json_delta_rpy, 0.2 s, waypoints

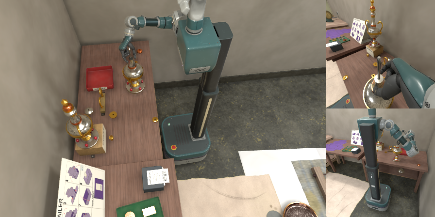R 367 -222 1009, -26 50 -83, 89 46 0, 26, tips 15 18 124, 15 75 125, 6 42 70, -10 41 61, -22 40 55. Base. Camera 345 866 2165, -9 -51 -86, -99 17 0

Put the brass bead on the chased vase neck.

{"arm": {"position": {"x": 5.5, "y": -10.9, "z": 5.1}, "thumb": {"thumb_x": 0.2, "thumb_y": -0.7, "thumb_z": -0.5}, "index": {"index_x": -0.5, "index_y": -0.5, "index_z": 0.0}, "middle": {"middle_x": 0.0, "middle_y": 1.2, "middle_z": 4.0}, "ring": {"ring_x": -0.1, "ring_y": 0.1, "ring_z": 1.9}, "little": {"little_x": 0.6, "little_y": -0.4, "little_z": 1.3}}, "base": {"forward": -0.1, "left": 0.0, "turn_left": 0.0}}
